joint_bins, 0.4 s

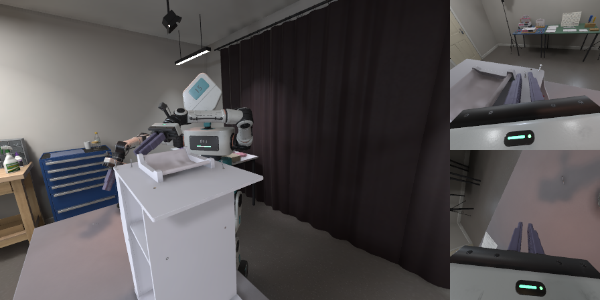R joints 83 91 -82 113 -104 62 117, 488 -466 276, 54 -3 -84, -84 2 -54, 14. L joints 124 15 -105 78 -114 56 69, 703 17 560, 89 -13 -43, -14 -99 0, 18. Torso joints 400. Base. Camera 1219 511 703, -92 -32 -22, -32 95 -3

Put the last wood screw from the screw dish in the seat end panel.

104 160 105 100 180 96 113 29 128 128 128 128 128 128 128 37 128 128 128 128
